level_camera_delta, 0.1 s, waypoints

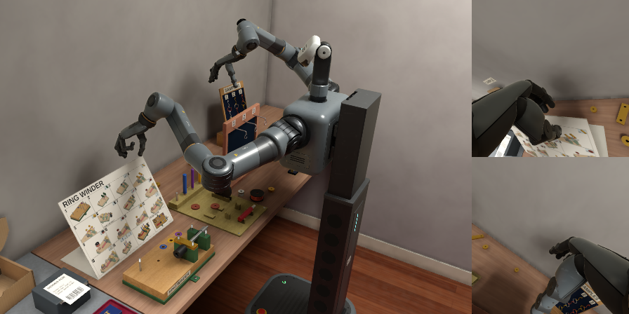R -29 637 1883, 0 100 0, -85 0 52, 96, tips 17 -13 122, 29 106 123, 6 107 125, -18 107 121. L -346 782 1487, 0 100 0, 100 0 10, 36, tips 17 -20 123, 26 -73 124, 6 -73 124, -13 -40 67. Base. Camera 1069, 2 47 88, 100 -4 0

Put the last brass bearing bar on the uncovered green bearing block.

R501500501500500500500t500500500 L458492564500489500501t499500500i500500500m500500500r500500500 B500500500
